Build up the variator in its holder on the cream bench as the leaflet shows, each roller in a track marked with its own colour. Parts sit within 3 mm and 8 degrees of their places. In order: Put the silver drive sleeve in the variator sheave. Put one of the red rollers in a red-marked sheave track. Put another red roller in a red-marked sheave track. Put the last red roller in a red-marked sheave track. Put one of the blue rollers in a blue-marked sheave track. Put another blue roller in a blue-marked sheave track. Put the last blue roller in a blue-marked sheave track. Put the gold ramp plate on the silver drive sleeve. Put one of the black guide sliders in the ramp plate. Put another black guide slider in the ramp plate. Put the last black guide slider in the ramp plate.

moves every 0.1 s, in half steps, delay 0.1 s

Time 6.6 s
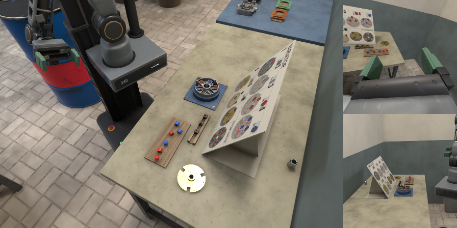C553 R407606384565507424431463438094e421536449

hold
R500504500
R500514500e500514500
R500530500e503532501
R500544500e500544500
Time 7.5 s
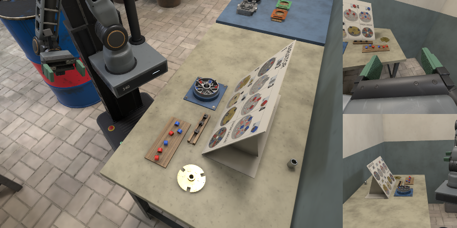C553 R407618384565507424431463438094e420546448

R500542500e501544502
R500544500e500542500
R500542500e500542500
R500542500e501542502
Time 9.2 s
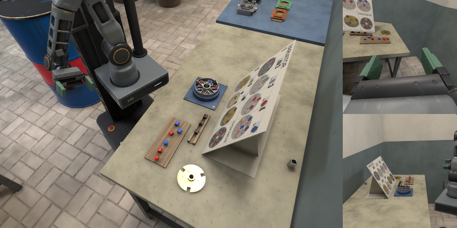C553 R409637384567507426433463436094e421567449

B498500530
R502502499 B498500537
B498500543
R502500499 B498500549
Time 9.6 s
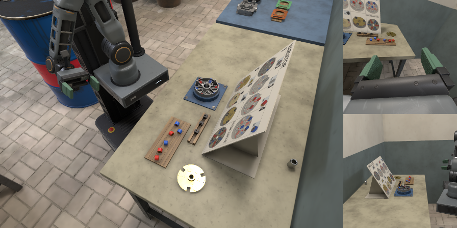C553 R416637383573507432438463431094e422567450

B498500554
B497500560
B497500564
B497500569
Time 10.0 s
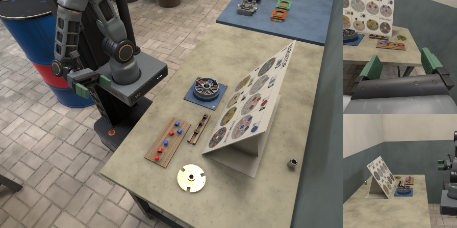C553 R431637384584507446452463420094e425567451

B497500573
B496500577
B496500581
B496500583
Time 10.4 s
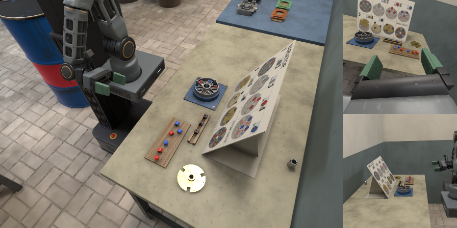C553 R446637389593507463468463413094e427567452

B496500586
R501500502 B496500587
B496500588
B496500589
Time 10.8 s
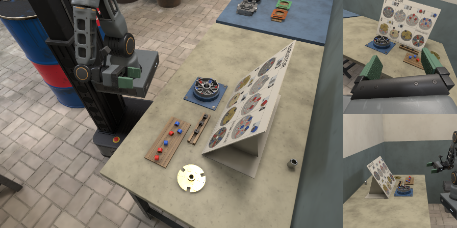C553 R463637398599507487491463408094e429567455

B495500590
B495500589
B496500587
B496500585
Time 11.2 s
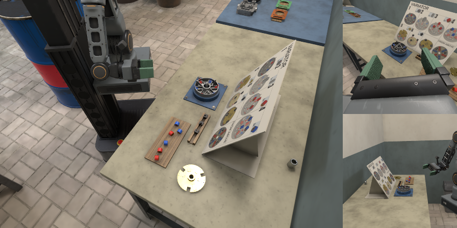C553 R480637414598507516518463409094e431567460

B496500583
B496500580
B497500578
B497500573
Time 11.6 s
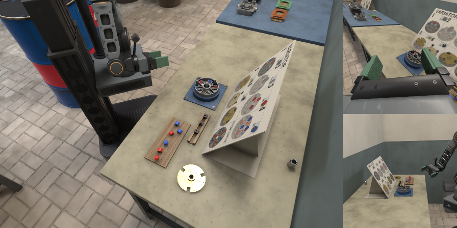C553 R489637428593507536536463414094e431567462

B496500569
B496500564
R499500498 B497500559
B498500553
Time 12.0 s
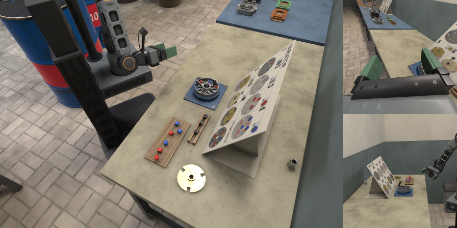C553 R494637443584507553552463423094e431567465

B498500547
B498500541
B498500534
B498500527
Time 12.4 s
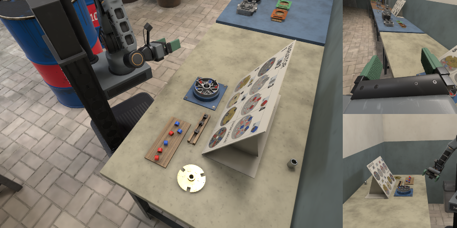C553 R496637454576507565563463431094e431567467

B499500521
B499500514
R502500499 B499500507
hold
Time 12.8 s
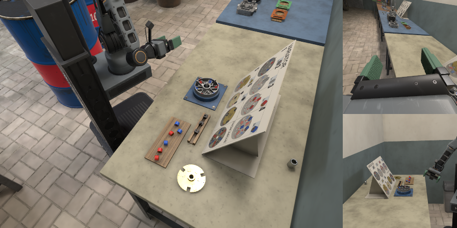C553 R496637457573507568566463434094e431567468

hold
B500500500
B499500501
B496500504
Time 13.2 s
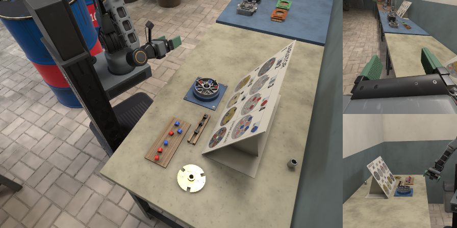C553 R496637457572507569566463435094e431567468

B492500508
B488500513
B483500517
B479500521
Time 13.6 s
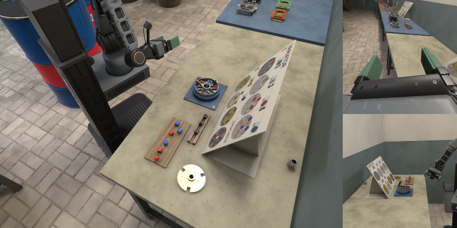C553 R493637457570507571568463436094e427567465

B475499525
B471499530
B467499532
B463499535
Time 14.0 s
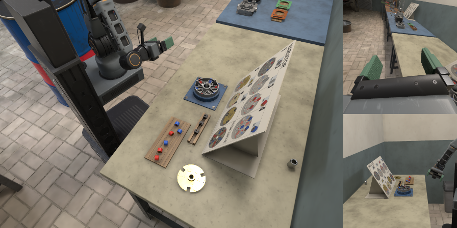C553 R485637455565507576572463442094e418567459

B460498539
R500500500 B456498543
B453498545
B450498547
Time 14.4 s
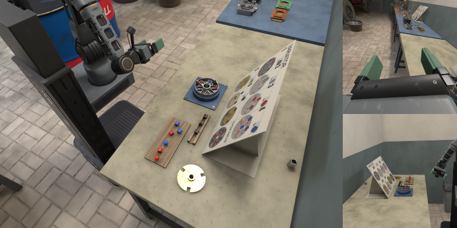C553 R474637453556507582578463450094e409567450

B446497552
B443497555
B440497557
B438496558
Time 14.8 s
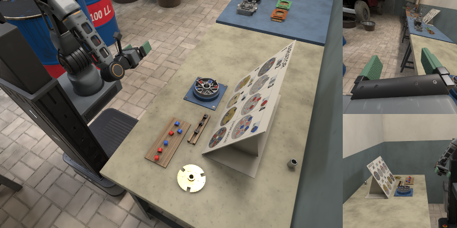C553 R459637447543507590585463463094e396567435

R498500501 B435496562
B432496563
B430496564
B429495568
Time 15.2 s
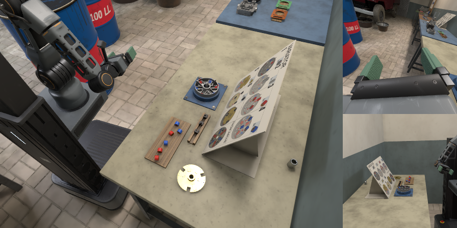C553 R443637436526507596590463479094e383567414

B428495569
B426495569
B424495570
B423494573
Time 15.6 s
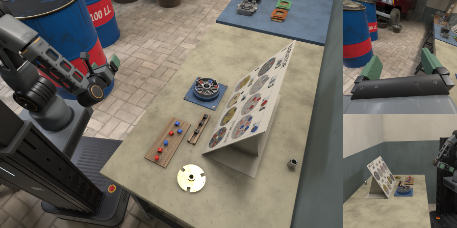C553 R427637421506507600593463497094e373567387

B423494573
B422494573
B421494572
B421494574
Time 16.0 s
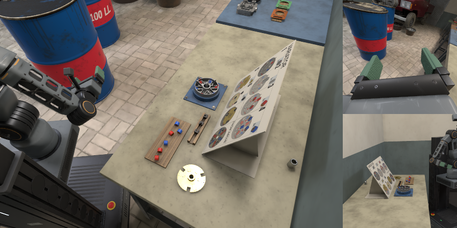C553 R414637402484507598591463518094e368567357

B422494573
R501500502 B422494573
B422494572
B424494571
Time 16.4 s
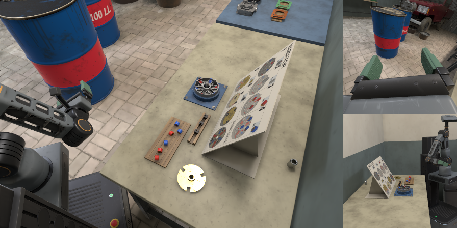C553 R405637380462507592585463537094e371567326

B425494571
B426495569
B426495567
B428495566
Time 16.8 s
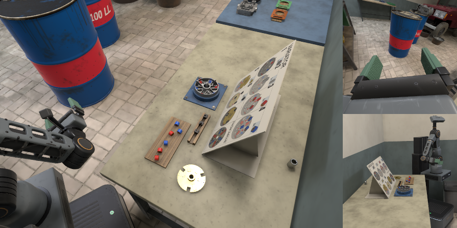C553 R401637358444507582575463554094e379567298

B430495565
B433495561
B435496559
B438496556
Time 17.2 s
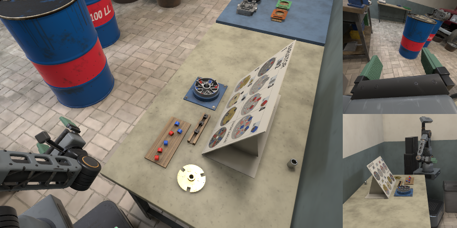C553 R402637337429507570563463568094e393567274

B440496554
B442497552
B445497547
B449498544
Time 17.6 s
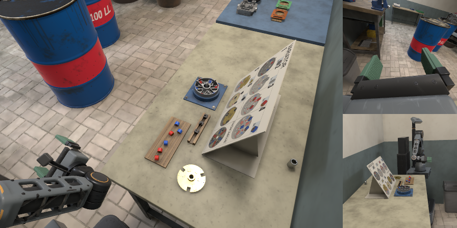C553 R407637318417507555549463579094e412567251

B452498542
B455498539
B459498537
R501500502 B463499532
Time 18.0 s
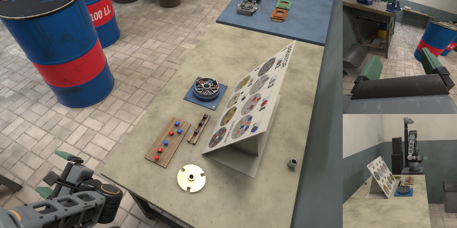C553 R411637307411507545540463584094e422567242

B466499527
B470499524
B474500522
B478500517
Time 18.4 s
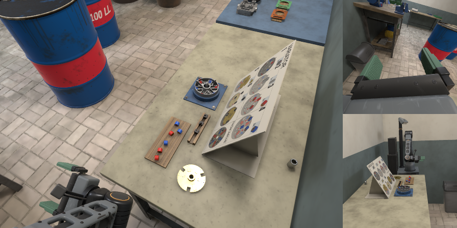C553 R417637298407507536531463587094e436567233

R500500500 B482500515
B486500513
R500500500 B490500509
B495500506
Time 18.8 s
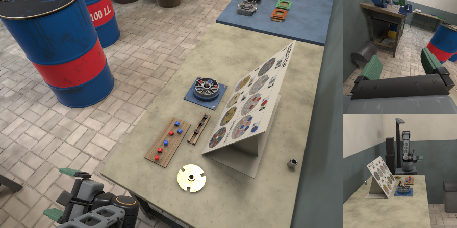C553 R420637294406507533528463588094e441567231

hold
hold
R507500503499504498460 B500500500
R517502503496508498460
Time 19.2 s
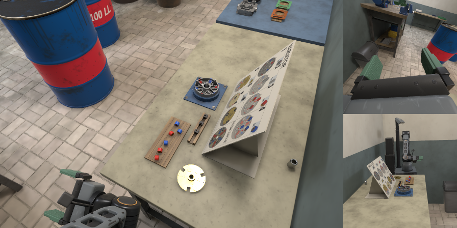C553 R421637294406508534529463588094e441567230

R530506506492514496460
R543508510488522493500
R558508515485528491500
R568510515483532489466
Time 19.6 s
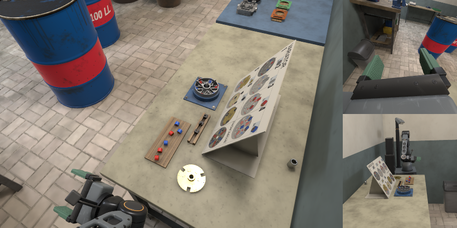C553 R430638296413515546540468586078e441566227

R573512516482534490500
R573512516482534490500
R575510515480534492500
R575510513481534493500
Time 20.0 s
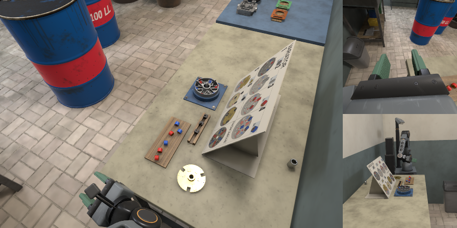C553 R443640299425526561556475579053e440566225

R578512509481536496500
R579512508481536496500
R580510505481536496500
R580510502482536498500
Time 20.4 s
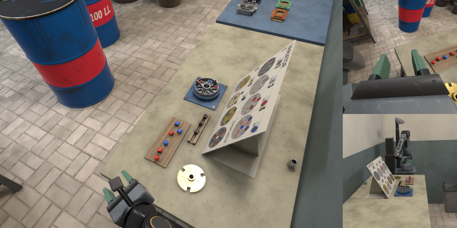C553 R462643300446539575576484563053e440566223

R583512498483536499500
R584512497483536499500
R584512497483536499500
R586510496483536499500
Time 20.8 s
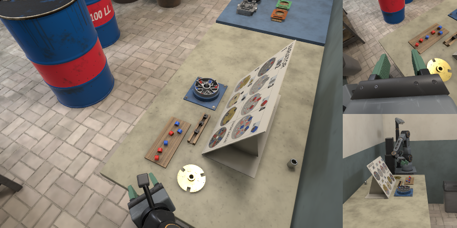C553 R479645300466548581590491543053e441566224

R588510492484536501500
R590510491485538503500
R590512491485538503500
R592512490485538503500
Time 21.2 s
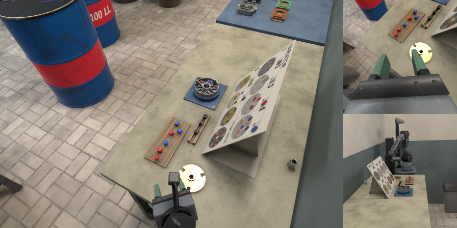C553 R496647298484556582597495522053e444567225

R593512489488538503500
R596510489489538502500
R599510490489540502500
R602512490491540504500
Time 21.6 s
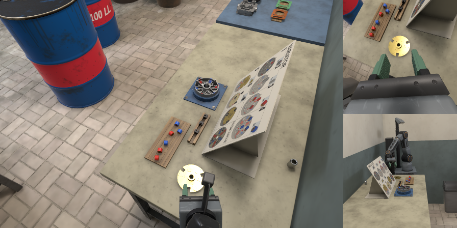C553 R518649295507563577600499492053e451568228

R603512497492540503500
R606512502494540502500
R610510507494540499500
R613512512496540498500
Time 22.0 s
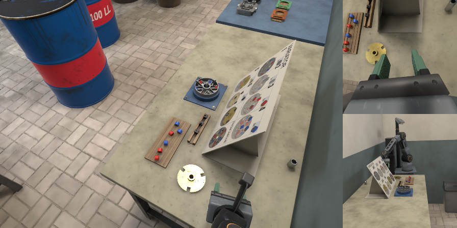C553 R537652295524567570595500467053e459570230

R615512522499538498500
R614510535502538496500
R609508548506534494500
R600508561506530491500
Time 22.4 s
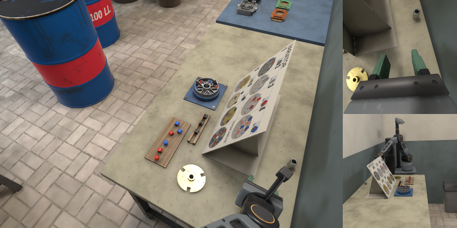C553 R563654302545566561581499441053e474579239

R596508569509528489500
R588506571512526490500
R574504561512522490500
R559502552511516491500
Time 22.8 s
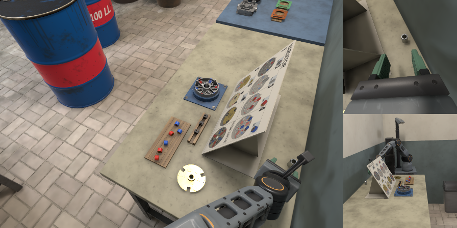C553 R580656314558559556570499428053e483588247

R541500537509512492500
R527500526507508496500
hold
hold
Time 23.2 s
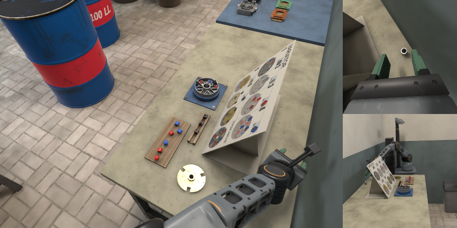C553 R588656320565553554564500423053e488596252

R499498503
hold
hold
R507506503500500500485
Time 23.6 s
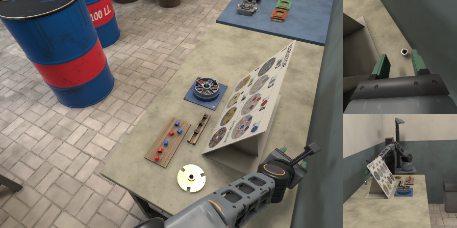C553 R588656320565553554564500423053e488596252

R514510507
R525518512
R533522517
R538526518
